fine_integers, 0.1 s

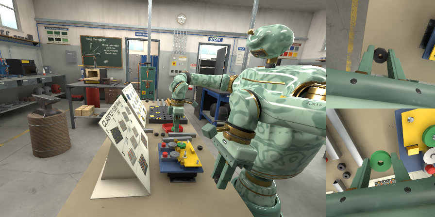R 453 -78 964, 0 0 -100, 1 100 0, 39. L 402 309 985, 20 1 -98, -2 -100 -1, 26. Base. Camera 590 623 1264, -9 -96 -27, -100 8 5
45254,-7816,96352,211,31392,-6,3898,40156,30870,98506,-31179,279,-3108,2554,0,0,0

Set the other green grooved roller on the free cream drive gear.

44676,-1254,97746,205,31390,84,0,40419,32015,98608,-31142,280,-3104,0,1,-4,0
